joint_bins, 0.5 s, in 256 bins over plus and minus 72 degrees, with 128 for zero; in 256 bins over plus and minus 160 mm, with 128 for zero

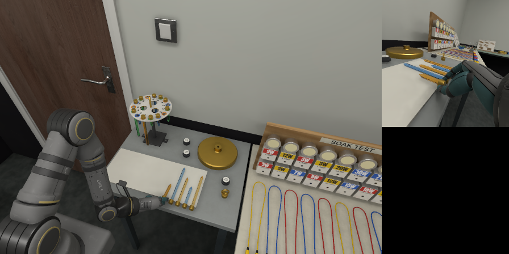R joints -4 53 -12 143 39 -69 63, 375 -169 23, 65 -16 -74, 6 -96 26, 1, tips 14 31 104, 13 56 105, 4 34 53. Torso joints 579. Base. Camera -36 -402 847, 69 21 -69, 30 -95 1

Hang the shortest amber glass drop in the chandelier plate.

116 107 120 128 141 143 85 0 128 128 128 128 128 128 128 128 128 128 128 128 128
